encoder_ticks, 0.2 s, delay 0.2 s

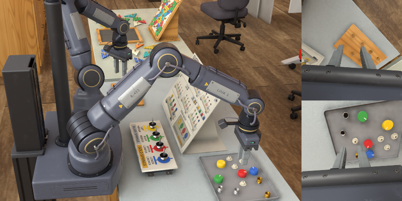R joints -22 52 -39 70 11 64 -9, 584 -217 993, -1 0 -100, 0 100 0, 25. L joints 12 -15 -30 126 -27 56 12, 201 421 1042, 0 0 -100, -66 76 0, 39. Torso joints 577. Base. Camera 118 -1280 1839, 12 87 -49, 99 -12 1
1795,2644,1607,2849,2173,2772,1951,25,2184,1875,1704,3485,1738,2685,2185,39,577,0,0,2048

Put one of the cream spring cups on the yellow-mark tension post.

1854,2758,1649,2810,2198,2684,1952,25,2184,1875,1704,3486,1737,2685,2185,39,577,0,0,2048
